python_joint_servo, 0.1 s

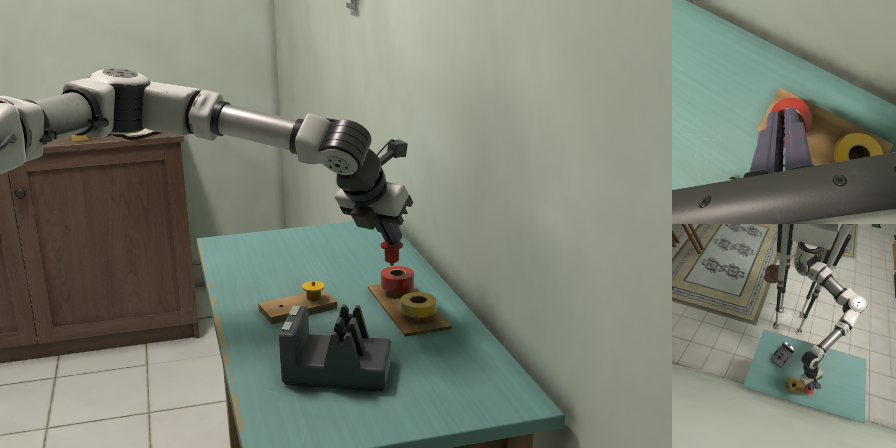R joints -59 89 100 93 127 72 -82, 867 202 118, 46 36 -81, 63 -78 1, 4. Torso joints 675. Camera 433 -993 608, 25 90 -35, 96 -28 -3
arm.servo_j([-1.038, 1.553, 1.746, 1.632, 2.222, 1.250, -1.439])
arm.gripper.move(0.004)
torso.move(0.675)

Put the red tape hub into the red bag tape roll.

arm.servo_j([-1.033, 1.547, 1.750, 1.613, 2.224, 1.240, -1.430])
arm.gripper.move(0.000)
